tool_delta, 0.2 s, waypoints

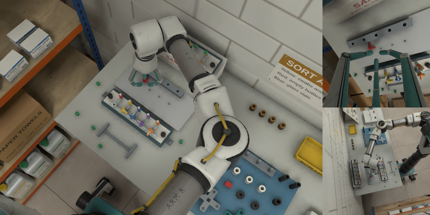R -56 944 492, -5 100 5, 4 6 -100, 22, tips 0 -18 200, 15 9 200, -15 9 199. Base. Camera 1006, 0 92 38, 100 0 0

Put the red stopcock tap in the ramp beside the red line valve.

R510488514501499542501t500500500i500500500m499501500 B500500500
